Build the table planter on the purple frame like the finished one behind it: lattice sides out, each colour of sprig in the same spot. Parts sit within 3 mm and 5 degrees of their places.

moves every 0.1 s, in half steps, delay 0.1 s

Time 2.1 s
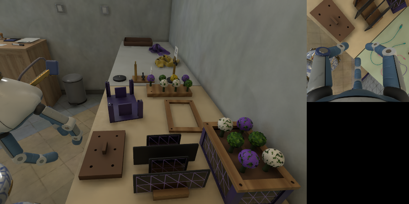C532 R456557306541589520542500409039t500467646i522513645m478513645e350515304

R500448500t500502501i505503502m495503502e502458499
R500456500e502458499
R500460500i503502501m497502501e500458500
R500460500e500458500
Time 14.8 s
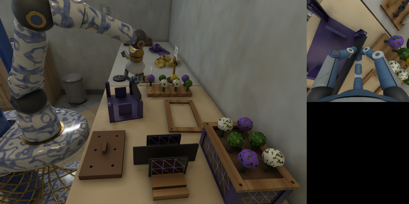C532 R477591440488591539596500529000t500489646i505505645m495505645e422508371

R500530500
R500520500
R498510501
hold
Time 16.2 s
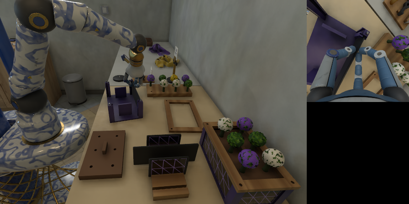C532 R477589440488591539596500529015t500481646i511508645m489508645e420507371

R517420446496478491500t500496501i508503501m492503501
R527442416493466485500
R533472393490456480500e494502468
R540492378490452480500t500501500
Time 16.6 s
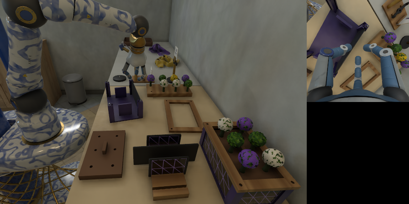C532 R481575426489593534588493547033t500474647i521512647m479512646e416506368

R538496375490450480500
R538498375488448482500
R538498375486448483500
R539498377486448485500
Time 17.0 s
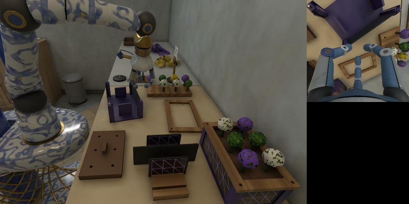C532 R488574403492596525566486573033t500475647i521512647m479512646e417507362

R539498377486448485500e518522455
R539498377485448488500
R538500378485448488500
R538502378485448491500
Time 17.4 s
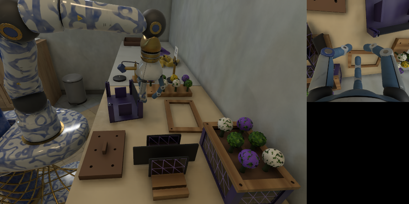C532 R498574373496599513528489595033t500475647i521512647m479512646e421513351

R535508382485450491500
R531532404487458494500
R522552431490470495500
R513554461493482497500e507520474
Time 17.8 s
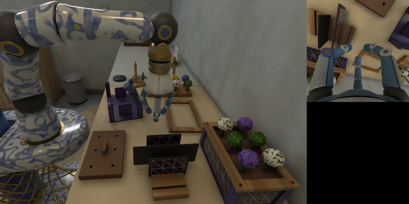C532 R504576353499600505497495600033t500475647i521512647m479512646e424518345

R504544483
R502526496
hold
R500502500
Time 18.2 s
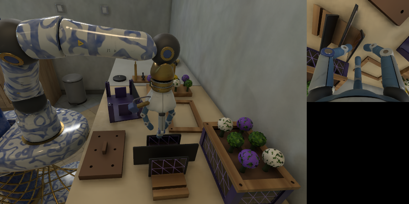C532 R506586347500600502489498599033t500475647i521512647m479512646e425521341

hold
hold
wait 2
R500504500t500505500i496497500m504498500
R500512500
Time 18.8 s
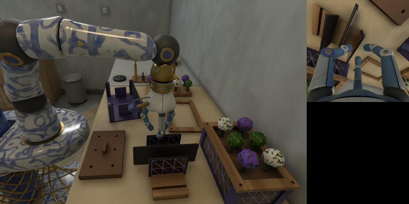C532 R506586347500600502489498599033t500475647i521512647m479512646e425521341

R500516500t500505500i496497500m504498500
R501516502t500505500i495498500m504497500
R499518503498498501500t500505500i495498500m504497500
R498518501t500505500i495498500m504497500
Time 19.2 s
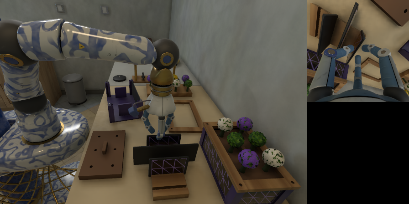C532 R506589347500600502489498599023t500481647i517509647m483510647e426521341

R500516500t500505500i495497500m504498500
R500514500t500505500i495497500m504498500
R500514500t500505500i495497500m505498500
R500512500t500500499i495497500m505497500
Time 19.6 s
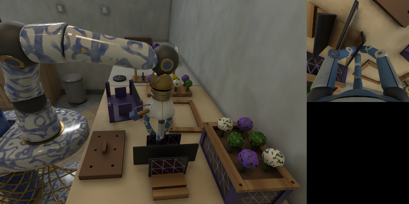C532 R506593348499600501489499599010t500487647i511507647m488507647e426522340

R500508500t500499499i495496499m500499499
R500504500i495495499
R500502500t500513494i488492491m512492492
Rt500524488i476485480m525485482
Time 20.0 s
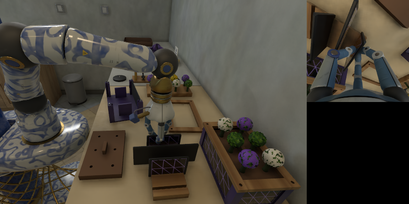C532 R506594348499600501489499599007t500486647i506505647m490506646e426522340

Rt500531480i469480468m533481471
Rt500529481
R500498500i470480470m530481473
R500486500
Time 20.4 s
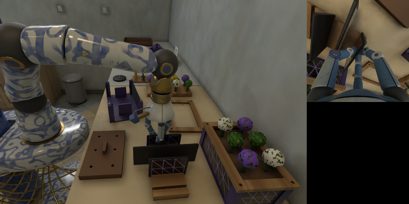C532 R506595348499600501489499599000t500489646i504505646m494505644e426522340

R500468500
R498442504500504500500
R494422513500512500500
R481420541500534500500
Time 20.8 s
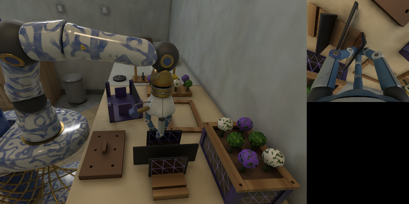C532 R506588348499600501490499599000t500489646i504505646m494505644e426521342

R469430570500558500500
R461450590500574500500e465456553
R457470595500580500500
R457480595500582500500
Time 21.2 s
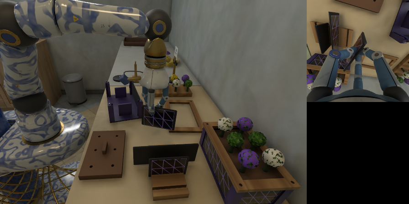C532 R500573361500600501528500596000t500489646i504505646m494505644e420512352

R456480598503582501500
R456480598503582501500
R456480598501582502500
R458480597501582502500
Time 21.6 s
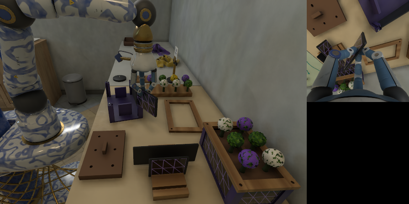C532 R491569382500600500578500563000t500489646i504505646m494505644e411504365

R458480597503582501500
R456478598502582499500
R455478596500582500500
R457480595501582502500
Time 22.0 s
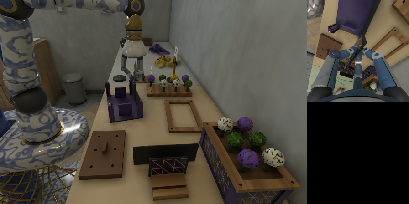C532 R481565403500600500600500506000t500489646i504505646m494505644e405501376

R459480595503582501500
R458480597502582499500
R456480598500582500500
R456482598501582502500
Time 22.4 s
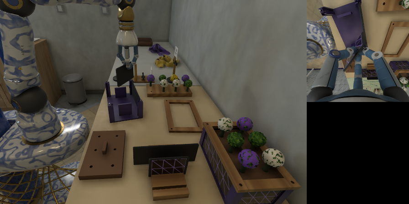C532 R471560426500600500581500442000t500489646i504505646m494505644e403500383

R458488594503580501500
R464514581502570499500
R473540561502556499500e519506511
R485548536501532502500
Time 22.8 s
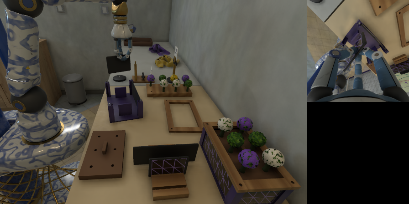C532 R462561445499600499539500408000t500489646i504505646m494505644e407502387

R494540513501512502500
R498522504
R499508498502502499500
hold
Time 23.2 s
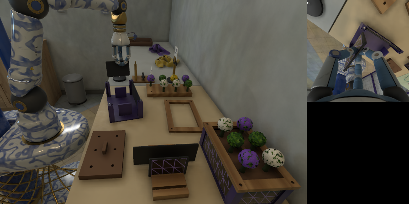C532 R461568448499600500530500405000t500489646i504505646m494505644e408502387

hold
hold
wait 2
R503510501501496502500
R506522501502494503500
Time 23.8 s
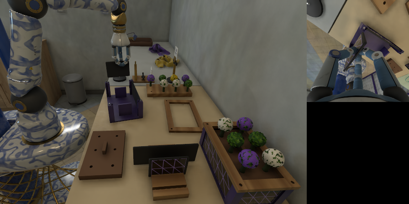C532 R461568448499600500529500404000t500489646i504505646m494505644e408502387

R506526501
R502524499
R500522500
R500520500
